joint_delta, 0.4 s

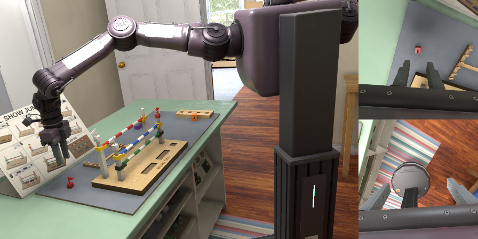R joints 122 36 -106 113 -84 25 165, 420 -136 1099, 0 0 -100, 0 -100 0, 110. L joints 132 69 95 56 58 36 28, 70 783 947, 0 -1 -100, 95 -31 0, 32. Torso joints 764. Base. Camera -910 471 1379, 93 -10 -34, -15 -98 -11

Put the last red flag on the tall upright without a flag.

L437538613489416496449500 B500500500
